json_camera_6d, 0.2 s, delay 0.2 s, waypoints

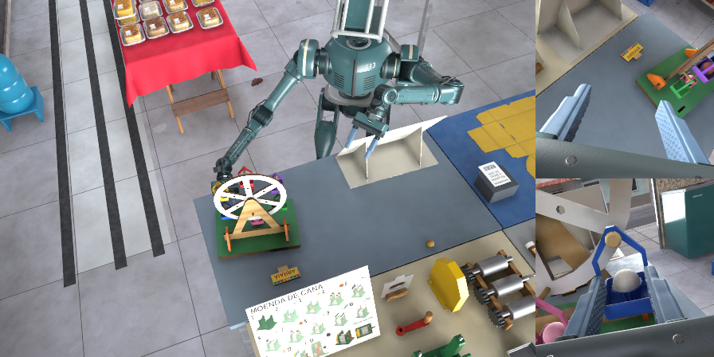R -167 113 1817, 10 80 -59, -99 13 1, 40. L 312 -99 1564, -41 88 23, -77 -47 44, 68. Base. Camera 1631, -9 -60 -79
{"right": {"position": [-0.167, 0.113, 1.817], "rotation": [-0.083, -0.588, -0.804, -0.991, 0.132, 0.006], "gripper": 0.040}, "left": {"position": [0.312, -0.099, 1.564], "rotation": [-0.495, -0.005, -0.869, -0.767, -0.467, 0.440], "gripper": 0.068}, "base": [0.000, 0.000, 0.000]}

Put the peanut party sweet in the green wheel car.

{"right": {"position": [-0.168, 0.108, 1.814], "rotation": [-0.083, -0.587, -0.805, -0.991, 0.131, 0.006], "gripper": 0.040}, "left": {"position": [0.312, -0.099, 1.564], "rotation": [-0.499, 0.002, -0.866, -0.767, -0.466, 0.441], "gripper": 0.068}, "base": [0.000, 0.000, 0.000]}
